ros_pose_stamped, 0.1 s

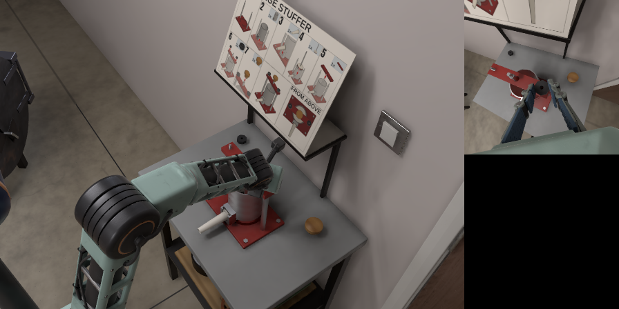R 552 150 260, 45 33 -83, 59 -81 0, 32. Base. Camera 62 -400 1224, 37 53 -76, 83 -56 1
pose: {position: {x: 0.5524, y: 0.1496, z: 0.2596}, orientation: {x: -0.909, y: -0.298, z: -0.278, w: 0.091}}
gripper: {position: 0.0323}
base: {forward: 0.0000, left: 0.0000, turn_left: 0.000}

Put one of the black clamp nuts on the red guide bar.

pose: {position: {x: 0.5524, y: 0.1496, z: 0.2536}, orientation: {x: -0.908, y: -0.297, z: -0.281, w: 0.094}}
gripper: {position: 0.0000}
base: {forward: 0.0000, left: -0.0001, turn_left: 0.000}
